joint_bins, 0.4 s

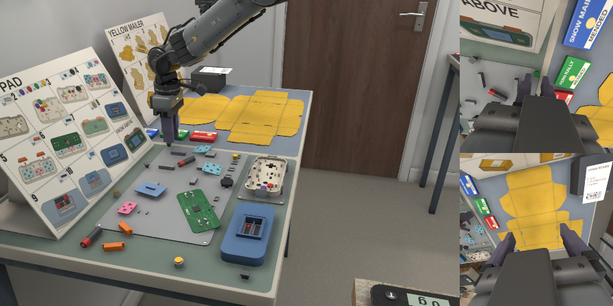R joints -9 -7 13 111 -25 -102 10, 370 -268 257, 0 0 -100, 0 -100 0, 94. L joints 8 -9 -22 51 11 -62 13, 393 58 33, 0 0 -100, 0 -100 0, 23. Torso joints 744. Base. Camera 9 964 470, 21 -87 -45, -97 -24 0

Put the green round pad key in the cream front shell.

128 128 128 128 128 128 128 255 133 126 130 113 126 137 129 62 128 128 128 128
